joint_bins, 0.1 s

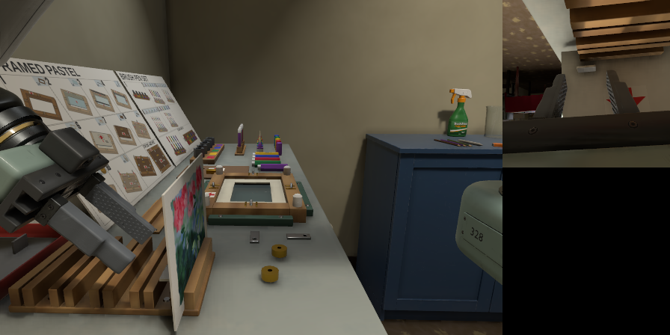R joints -18 60 -25 73 18 98 170, 515 42 75, -73 0 -69, 0 -100 1, 46. Torso joints 513. Base. Camera 392 326 219, 2 -97 -23, -100 -2 0

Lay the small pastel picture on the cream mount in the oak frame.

126 127 128 136 128 122 127 106 128 128 128 128
